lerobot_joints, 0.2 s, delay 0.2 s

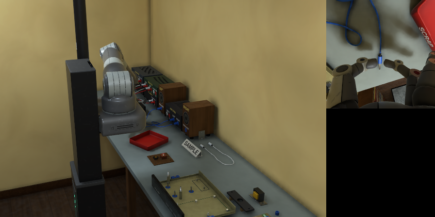R joints -85 78 -25 58 15 63 150, 263 645 845, -3 -7 -100, -33 -94 7, 15, tips 0 -20 158, 30 125 157, 0 18 161, -30 122 159. Torso joints 921. Base. Camera -291 -1683 1860, 29 89 -36, 95 -31 0
{"j1.pos": -84.8, "j2.pos": 78.4, "j3.pos": -24.9, "j4.pos": 58.0, "j5.pos": 14.6, "j6.pos": 63.1, "j7.pos": 149.8, "grip.pos": 10, "thumb_x.pos": 0.0, "thumb_y.pos": -20.0, "thumb_z.pos": 157.6, "index_x.pos": 30.3, "index_y.pos": 124.8, "index_z.pos": 156.9, "middle_x.pos": 0.0, "middle_y.pos": 17.9, "middle_z.pos": 160.5, "ring_x.pos": -30.3, "ring_y.pos": 122.4, "ring_z.pos": 159.1, "t1.pos": 920.9, "forward.pos": 0.0, "left.pos": 0.0, "turn_left.pos": 0.0}

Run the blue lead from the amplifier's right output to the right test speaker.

{"j1.pos": -83.9, "j2.pos": 81.4, "j3.pos": -24.2, "j4.pos": 56.8, "j5.pos": 15.9, "j6.pos": 60.1, "j7.pos": 149.7, "grip.pos": 6, "thumb_x.pos": 0.0, "thumb_y.pos": -16.0, "thumb_z.pos": 157.6, "index_x.pos": 30.3, "index_y.pos": 124.8, "index_z.pos": 157.2, "middle_x.pos": 0.0, "middle_y.pos": 12.9, "middle_z.pos": 159.5, "ring_x.pos": -30.3, "ring_y.pos": 124.9, "ring_z.pos": 156.8, "t1.pos": 920.9, "forward.pos": 0.1, "left.pos": 0.0, "turn_left.pos": 0.0}
